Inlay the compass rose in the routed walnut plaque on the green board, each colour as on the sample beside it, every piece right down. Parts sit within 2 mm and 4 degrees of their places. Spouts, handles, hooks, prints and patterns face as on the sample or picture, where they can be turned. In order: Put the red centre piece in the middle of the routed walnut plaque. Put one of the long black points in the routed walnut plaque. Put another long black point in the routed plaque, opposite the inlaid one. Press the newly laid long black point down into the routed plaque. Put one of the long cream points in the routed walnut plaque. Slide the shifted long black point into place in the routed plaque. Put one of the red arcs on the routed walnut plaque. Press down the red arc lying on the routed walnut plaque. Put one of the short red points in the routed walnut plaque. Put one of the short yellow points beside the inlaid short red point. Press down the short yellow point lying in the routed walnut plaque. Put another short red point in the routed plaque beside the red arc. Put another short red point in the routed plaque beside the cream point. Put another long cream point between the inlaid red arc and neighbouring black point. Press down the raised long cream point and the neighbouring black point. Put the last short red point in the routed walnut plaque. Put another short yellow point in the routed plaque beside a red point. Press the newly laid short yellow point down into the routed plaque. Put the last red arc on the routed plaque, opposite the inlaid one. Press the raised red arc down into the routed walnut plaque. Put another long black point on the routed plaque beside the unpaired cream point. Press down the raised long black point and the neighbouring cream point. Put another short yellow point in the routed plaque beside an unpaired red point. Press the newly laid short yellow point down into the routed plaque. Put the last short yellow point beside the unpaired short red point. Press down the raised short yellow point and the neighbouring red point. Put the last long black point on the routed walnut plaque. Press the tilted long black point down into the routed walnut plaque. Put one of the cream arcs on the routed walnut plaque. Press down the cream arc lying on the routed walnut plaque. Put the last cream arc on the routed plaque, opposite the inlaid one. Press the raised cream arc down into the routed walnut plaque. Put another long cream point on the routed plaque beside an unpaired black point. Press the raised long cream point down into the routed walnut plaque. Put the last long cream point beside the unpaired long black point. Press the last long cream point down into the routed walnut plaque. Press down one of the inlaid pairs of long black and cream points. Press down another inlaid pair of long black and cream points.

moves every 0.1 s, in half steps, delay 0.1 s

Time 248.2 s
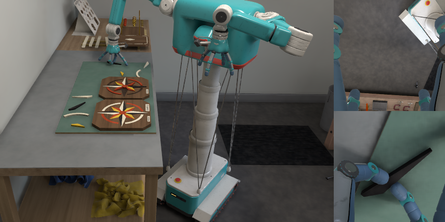C530 R423696731496600501474500403009t500489612i592500612m500511611r409500613e447576749 L554626559500600500418500558126t500573623i573500623m500427623r427500623e623590544

R500496500
R500488500
R500478500i498500501
R501468498500498500500
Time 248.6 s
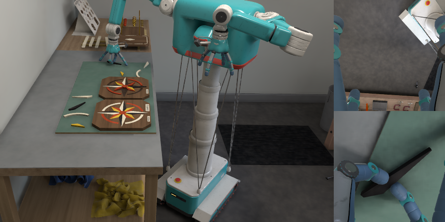C530 R423695731496600501474500403009t500489612i588500615m500511611r413500616e447575749 L554626559500600500418500558126t500573623i573500623m500427623r427500623e623590544

R504464493500492500500i499500500r499500499
R509466482500484500500i498500501
R512470472500478500500
R513480464502472501500r501500501
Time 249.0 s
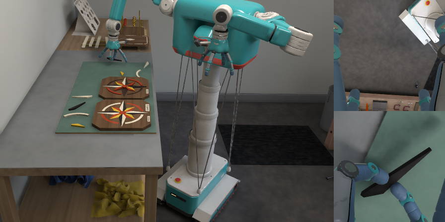C530 R424689728496600501480500402009t500489612i586500616m500511611r414500616e450570749 L554626559500600500418500558126t500573623i573500623m500427623r427500623e623590544

R518492455500466500500
R520498452500464500500
R519498453500462500500r499500499
R518498455500462500500
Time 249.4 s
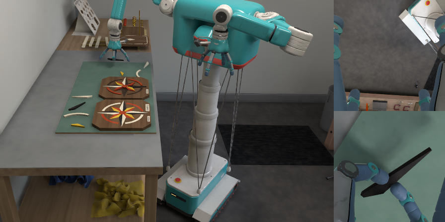C530 R428686719495600500505501400009t500489612i586500616m500511611r414500617e450570749 L554626559500600500418500558126t500573623i573500623m500427623r427500623e623590544

R519498453500464500500
R520498452500464500500r501500500
R519498453500464500500
R521498454500464500500
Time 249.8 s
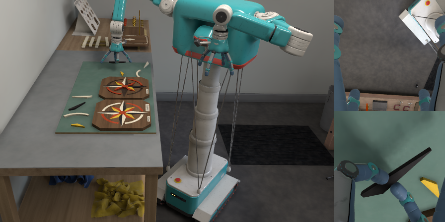C530 R432686709495600499533501405009t500489612i586500616m500511611r413500616e448573748 L554626559500600500418500558126t500573623i573500623m500427623r427500623e623590544

R521498454502462501500
R519498453500462500500
R518498455500464500500
R518498455500464500500
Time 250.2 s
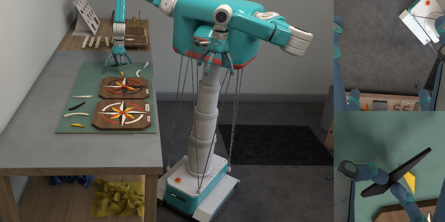C530 R436686698495600499558502419009t500489612i586500616m500511611r415500616e444578746 L554626559499600500418500558126t500573623i573500623m500427623r427500623e623590544

R519498453500464500500
R519498453500464500500e479524479
R521498454500462500500e479524474
R519496453499462502500e482528478
